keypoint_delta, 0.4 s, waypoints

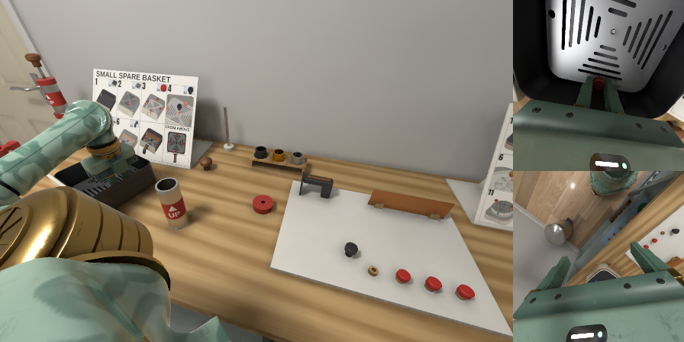R 339 100 -101, 0 100 0, -62 0 78, 110. L -373 415 462, 0 100 0, 53 0 85, 21. Base. Head 52 37. Camera 449, 0 61 80, 100 0 0

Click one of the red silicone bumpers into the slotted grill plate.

R500500500 L500502500489500482511500518 B500500500 E498500
